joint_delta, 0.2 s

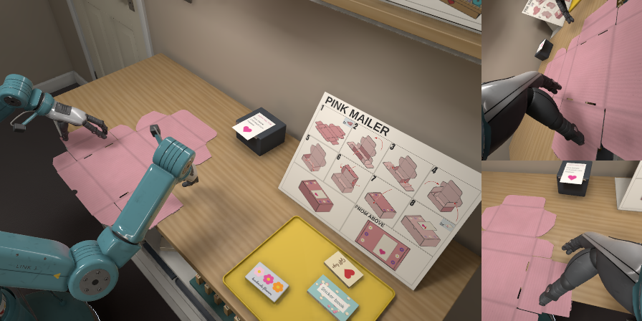R joints 46 21 -5 91 47 -107 46, 542 -216 907, -33 61 -72, 84 -16 -52, 96, tips 15 -12 123, 21 106 124, 4 106 125. L joints 35 27 -34 126 26 -88 6, 477 126 882, 17 12 -98, -77 63 -6, 96, tips 15 12 123, 21 -106 124, 4 -106 126. Torso joints 264. Base. Camera 240 -815 1630, 49 51 -71, 72 -69 0

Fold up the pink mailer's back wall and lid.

R522536489421613541585500t500500500i500500500m500500500 L511506454514525550411500t500500500i500500500m500500500
